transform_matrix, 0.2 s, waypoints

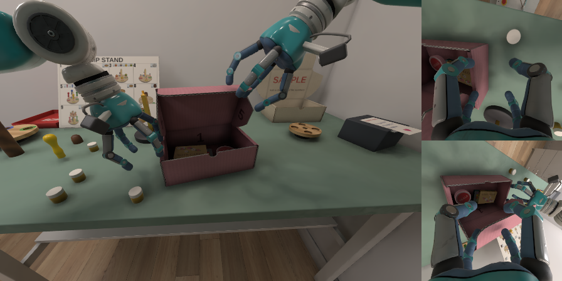R 455 -88 1047, 7 62 -79, 43 69 58, 64, tips 0 -42 123, 35 0 123, 0 35 123, -37 0 123. L 438 130 925, 7 -30 -95, -85 48 -21, 79, tips 0 47 123, 46 0 123, 0 -46 123, -46 0 123. Base. Head -3 30. Camera 165 -5 1103, 87 -5 -50, -5 -100 0
right matrix: -0.901 0.429 0.066 0.455 0.375 0.693 0.616 -0.088 0.219 0.579 -0.785 1.047; gripper: 0.064; thumb: 0.000 -0.042 0.123; index: 0.035 0.000 0.123; middle: 0.000 0.035 0.123; ring: -0.037 0.000 0.123
left matrix: -0.521 -0.851 0.069 0.438 -0.826 0.481 -0.295 0.130 0.218 -0.211 -0.953 0.925; gripper: 0.079; thumb: 0.000 0.047 0.123; index: 0.046 0.000 0.123; middle: 0.000 -0.046 0.123; ring: -0.046 0.000 0.123
base: 0.000 0.000 0.000
head: -0.054 0.524

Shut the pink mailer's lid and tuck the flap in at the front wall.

right matrix: -0.876 0.482 0.026 0.464 0.427 0.749 0.506 -0.068 0.224 0.455 -0.862 1.059; gripper: 0.050; thumb: 0.000 -0.033 0.123; index: 0.030 0.000 0.122; middle: 0.000 0.030 0.122; ring: -0.030 0.000 0.122
left matrix: -0.521 -0.852 0.056 0.437 -0.832 0.492 -0.255 0.132 0.190 -0.180 -0.965 0.910; gripper: 0.082; index: 0.036 0.000 0.124; middle: 0.000 -0.049 0.124; ring: -0.047 0.000 0.123
